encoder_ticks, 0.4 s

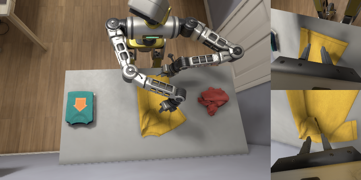R joints 91 -13 -92 56 -108 96 -130, 516 69 918, 26 -25 -93, -26 91 -32, 34. L joints 91 57 -102 143 -96 53 -94, 266 73 898, 0 -50 -87, 0 87 -50, 35. Torso joints 363. Base. Camera 638 -154 1902, -26 5 -96, 5 100 4
3079,1906,1001,2681,820,3146,567,34,3086,2695,889,3674,956,2652,976,35,363,0,0,2048

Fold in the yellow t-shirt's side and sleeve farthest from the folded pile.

3079,1931,1008,2714,827,3149,585,34,3095,2721,891,3676,977,2668,953,35,364,0,0,2048
